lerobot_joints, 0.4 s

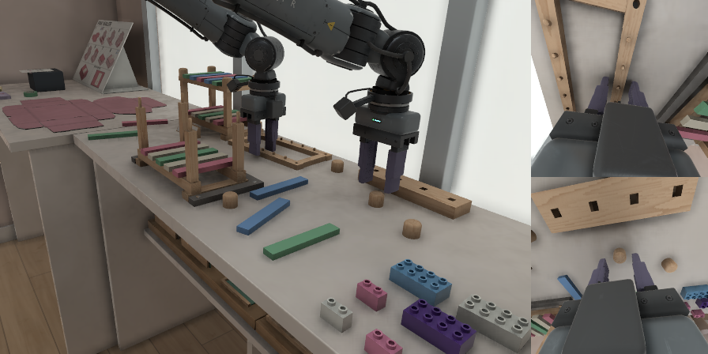R joints 6 -4 13 69 18 -73 -29, 432 -312 47, 0 0 -100, 0 -100 0, 44. L joints 22 -5 -39 44 -22 -62 -28, 430 15 21, 0 0 -100, -100 -8 0, 38. Torso joints 697. Base. Camera -133 -715 308, 58 73 -36, 79 -61 2
{"right_j1.pos": 6.0, "right_j2.pos": -4.0, "right_j3.pos": 12.6, "right_j4.pos": 68.9, "right_j5.pos": 17.6, "right_j6.pos": -73.0, "right_j7.pos": -29.1, "right_grip.pos": 47, "left_j1.pos": 22.1, "left_j2.pos": -4.6, "left_j3.pos": -39.0, "left_j4.pos": 43.5, "left_j5.pos": -22.4, "left_j6.pos": -62.0, "left_j7.pos": -27.6, "left_grip.pos": 41, "t1.pos": 696.9, "forward.pos": 0.0, "left.pos": 0.0, "turn_left.pos": 0.0}

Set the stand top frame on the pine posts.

{"right_j1.pos": 6.0, "right_j2.pos": -4.0, "right_j3.pos": 12.6, "right_j4.pos": 68.9, "right_j5.pos": 17.6, "right_j6.pos": -73.0, "right_j7.pos": -29.1, "right_grip.pos": 47, "left_j1.pos": 23.0, "left_j2.pos": -5.4, "left_j3.pos": -39.5, "left_j4.pos": 40.3, "left_j5.pos": -21.3, "left_j6.pos": -59.9, "left_j7.pos": -28.3, "left_grip.pos": 0, "t1.pos": 696.9, "forward.pos": 0.0, "left.pos": 0.1, "turn_left.pos": 0.0}
